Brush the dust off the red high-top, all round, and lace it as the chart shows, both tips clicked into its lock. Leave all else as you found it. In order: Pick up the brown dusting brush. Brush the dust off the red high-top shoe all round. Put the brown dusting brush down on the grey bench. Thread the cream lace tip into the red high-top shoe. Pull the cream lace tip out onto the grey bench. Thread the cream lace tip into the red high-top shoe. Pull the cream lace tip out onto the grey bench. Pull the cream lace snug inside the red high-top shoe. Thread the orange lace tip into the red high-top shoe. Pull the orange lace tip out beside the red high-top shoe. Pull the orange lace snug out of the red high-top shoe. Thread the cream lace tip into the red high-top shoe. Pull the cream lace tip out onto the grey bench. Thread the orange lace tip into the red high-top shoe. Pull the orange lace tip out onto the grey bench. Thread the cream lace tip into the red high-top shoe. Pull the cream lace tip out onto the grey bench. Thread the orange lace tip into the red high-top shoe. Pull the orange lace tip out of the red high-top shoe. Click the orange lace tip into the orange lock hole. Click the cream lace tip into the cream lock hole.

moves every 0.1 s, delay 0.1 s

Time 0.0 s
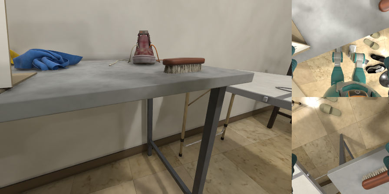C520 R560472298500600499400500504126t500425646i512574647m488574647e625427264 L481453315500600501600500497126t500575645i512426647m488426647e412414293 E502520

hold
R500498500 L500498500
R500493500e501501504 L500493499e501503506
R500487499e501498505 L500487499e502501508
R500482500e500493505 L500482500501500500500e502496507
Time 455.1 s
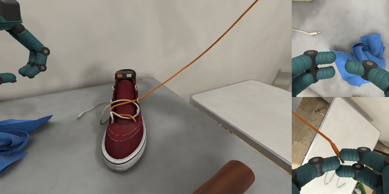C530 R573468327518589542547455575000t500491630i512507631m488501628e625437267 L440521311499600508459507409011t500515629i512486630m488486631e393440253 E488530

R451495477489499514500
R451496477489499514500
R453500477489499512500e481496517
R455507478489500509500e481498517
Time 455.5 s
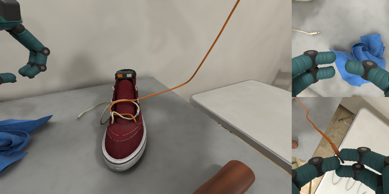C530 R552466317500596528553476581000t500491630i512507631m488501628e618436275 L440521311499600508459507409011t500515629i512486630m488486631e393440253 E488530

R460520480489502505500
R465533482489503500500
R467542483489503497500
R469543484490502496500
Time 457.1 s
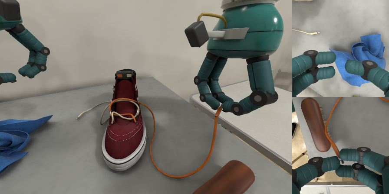C530 R535532297501599485458514590000t500491630i512507631m488501628e607466289 L440521311500600508459508409011t500515629i512486630m488486631e393440253 E488530

R511534520502451506500e502512498
R504534523503455505500
R499534525505458504500
R496533526506462503500 L500501501500501500500
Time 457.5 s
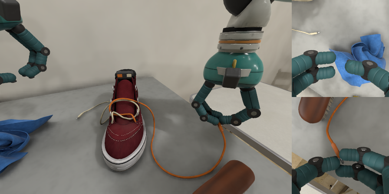C530 R540547305501599489409506540000t500491630i512507631m488501628e609472288 L440521311499600508459507409011t500515629i512486630m488486631e393440253 E488530

R493527525506472502500 L503508508499509501500
R490521524506482502500 L507517517498519501500
R489515522504490501500 L512528527497531501500
R489509520503495500500 L515536535497541501500
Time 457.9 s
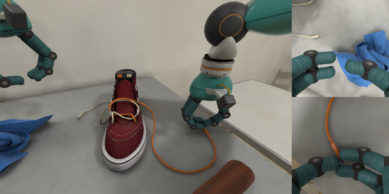C530 R538558315501600496400501501000t500491630i512507631m488501628e604479291 L441523314499600507451506413011t500515629i512486630m488486631e396443257 E488530

R490504517 L516540539497545501500e536536531
R491502515t500506496i500495498 L516539539497545501500e541536529
R493501512m500498499 L513532531498537501500e536532521
R495502508 L510524521499526500500e527525513
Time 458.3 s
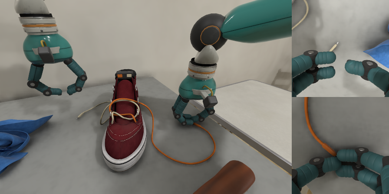C530 R533562324500600500400500494000t500492629i512504629m488501628e598481293 L448540330500600501407501463011t500515629i512486630m488486631e411458270 E488530

R497499504 L505510512500514500500
Rt500502499i500497499m500500501
Ri500498499 L500501500
L499500500501500500500
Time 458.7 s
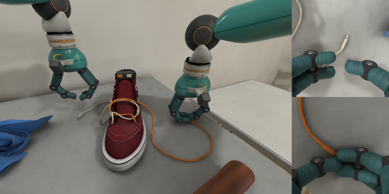C530 R532562326500600500400500494000t500493629i512504630m488501629e595482294 L451547336500600499401500487011t500515629i512486630m488486631e419465273 E488530

hold
hold
Rt500502499i500498499 Lt500505500i500496500m500496499
Rt500501500i500499500 Lt500506500i500494500m500494499
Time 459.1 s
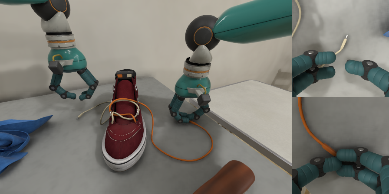C530 R532562326500600500400500494000t500493629i512504630m488501629e596482294 L450547336500600500401500487011t500515629i512486630m488486631e418465273 E488530

Rt500499500i500501500m500501500 Lm500495500
Rt500498500i500502500m500502500
Rt500496500i500504500m500504500
Rt500495500i500505500m500505500
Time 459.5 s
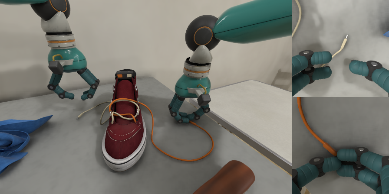C530 R532562326500600500400500494000t500492629i512504631m488502629e596482294 L450547336500600500401500487022t500520629i512481630m488481630e418465273 E488530

Rt500493500i500509500m500511501
Ri500508500
Rm500507501
hold
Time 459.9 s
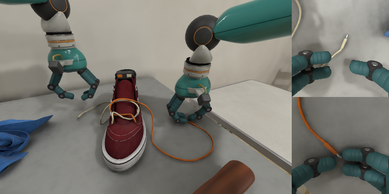C530 R532562326500600500400500494010t500485629i512512630m488511630e596482294 L450547336500600500401500487023t500521629i512480630m488481630e418465273 E488530

hold
Rm500501500
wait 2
R500496500 L500511501500506500500
R500491500500501501500 L501522501500512500500
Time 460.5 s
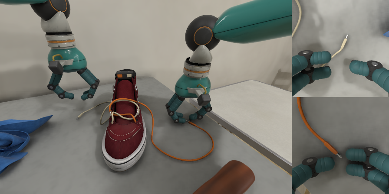C530 R532562326500600500400500494014t500484629i512515631m488515630e596482294 L450547336500600500401500487023t500521629i512480630m488481630e418465273 E488530

R501485500500505501500 L501528500500514500500
R502479499501511500500 L501525500500513500500
R502474496502525500500e509485499 L500515500500508500500
R503472493503538501500e512484497
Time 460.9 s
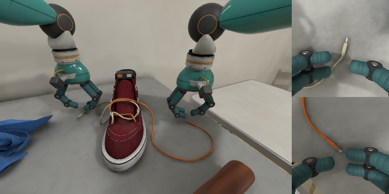C530 R532556326500600500400500502014t500484629i512515631m488515630e598479294 L451557336500600500400500505023t500521629i512480630m488481630e420472274 E488530

R505471492503546503500e514486495 L500500500501501500500
R505471492504550503500e514487494
R506471491504552504500
R505471491503551505500
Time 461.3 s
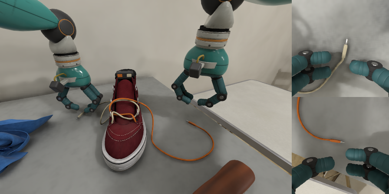C530 R533545323499600505416496554014t500484629i512515631m488515630e603473292 L451558336500600500400500508023t500521629i512480630m488481630e420473274 E488530

R505472491503551506500 L500500500
R505471491503552506500
R505471491503551507500e510486494
R505473492503548508500e509485494
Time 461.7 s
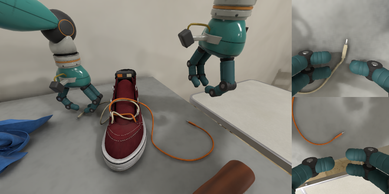C530 R536531319498599512486488598014t500484629i512515631m488515630e608468289 L451558336500600500400500508023t500521629i512480630m488481630e420473274 E488530

R504478494502539507500
R503485496501527505500
R501493498500514502500
hold
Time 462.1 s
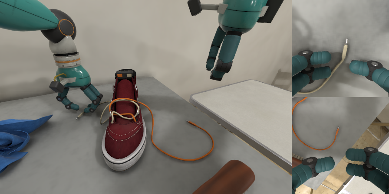C530 R538521316497599517543486589014t500484629i512515631m488515630e612463287 L451558336500600500400500508023t500521629i512480630m488481630e420473274 E488530

hold
R500500500
hold
L499503501500499500500
L498506501
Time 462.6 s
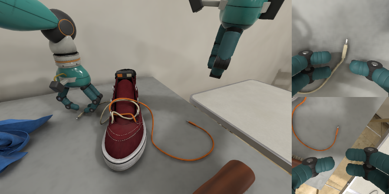C530 R538521316498599517546486588014t500484629i512515631m488515630e611463287 L451558336500600500400500508023t500521629i512480630m488481630e420473274 E488530

L497507501500499500500
L497506501500499500500
L498504500
hold
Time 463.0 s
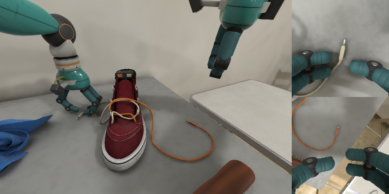C530 R538521316498599517546486588014t500484629i512515631m488515630e611463287 L450560337500600500400500506023t500521629i512480630m488481630e421474274 E488530

hold
hold
L500501500
L500503500
L500505500
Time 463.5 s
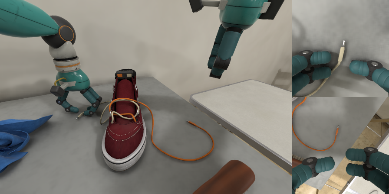C530 R538521316498599517546486588014t500484629i512515631m488515630e611463287 L449561337500600500400500506023t500521629i512480630m488481630e421475274 E488530

L500506500
L500500500
Lt500501501m500499501
hold
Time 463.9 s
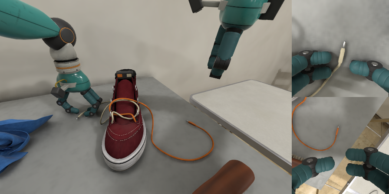C530 R538521316498599517546486588014t500484629i512515631m488515630e611463287 L450562337500600500400500506023t500521629i512480630m488481630e421476274 E488530

hold
Lm500499501
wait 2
Le504495502
Le506489504
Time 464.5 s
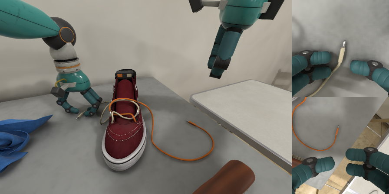C530 R538521316498599517546486588014t500484629i512515631m488515630e611463287 L450561337500600500400500506024t500521629i512480630m488480630e421475274 E488530

Lm500498501e508487504
Lm500499500e508488504
Le508488504
hold
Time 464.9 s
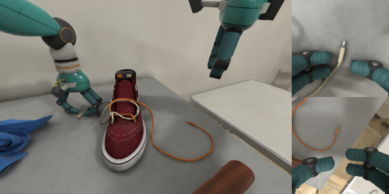C530 R538521316498599517546486588014t500484629i512515631m488515630e611463287 L450562337500600500400500506024t500521630i512480630m488480631e424470275 E488530

hold
Lm500499501
Lt500499500
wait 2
L499500499
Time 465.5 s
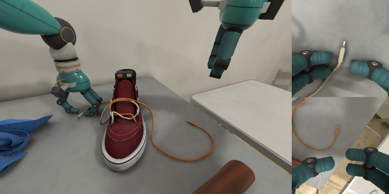C530 R538521316498599517546486588014t500484629i512515631m488515630e611463287 L450561337500600500400500506024t500521629i512480630m488480631e425468275 E488530

L499499499
L499500499
L500501499t500501500
Lm500501500
hold
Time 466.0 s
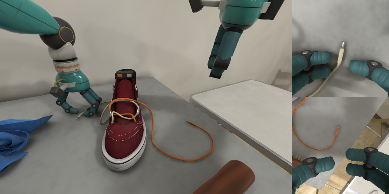C530 R538521316498599517546486588014t500484629i512515631m488515630e611463287 L449561336500600500400500506024t500521629i512480630m488479631e424468275 E488530

hold
Lt500495500i500505500m500505500
Lm500505500
L500501500m500505500
Lt500497500i500505500m500505500
L500501500t500497500i500505500m500505500
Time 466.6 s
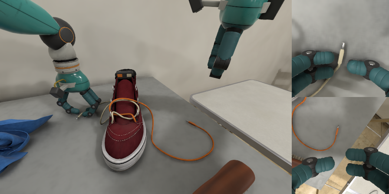C530 R538521316498599517546486588014t500484629i512515631m488515630e611463287 L449562336500600500400500506015t500517629i512485630m488484631e424468275 E488530

Lt500497500i500505500m500505500
Lt500497500i500505500m500505500
Lt500496500i500505500m500505500
Lt500496500i500505500m500505500
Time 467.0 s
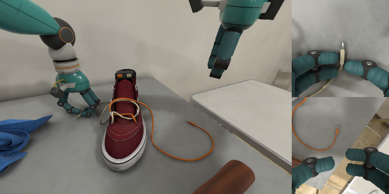C530 R538521316498599517546486588014t500484629i512515631m488515630e611463287 L449562336500600500400500506008t500514629i512489630m488489630e424468275 E488530

Lt500496500i500505500m500505500
Lt500501500i500499500m500505500
Li500499500m500505500
Lt500499500i500501500m500499500
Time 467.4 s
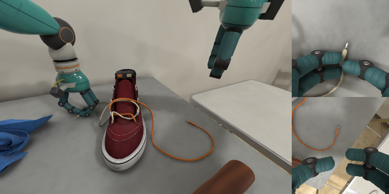C530 R538521316498599517546486588014t500484629i512515631m488515630e611463287 L449561336500600500400500506000t500511629i512494631m488495630e424468275 E488530

Lt500497499i500503499m500500499
Lt500496499m500500499
Li500503499
Lt500496498m500502499
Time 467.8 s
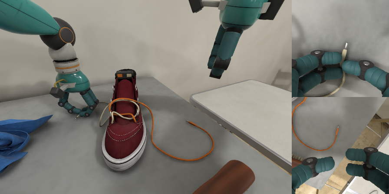C530 R538521316498599517546486588014t500484629i512515631m488515630e611463287 L449562336500600500400500506000t500511629i512494630m488496630e424468275 E488530

Li500504498
Lt500496498m500502499
hold
hold
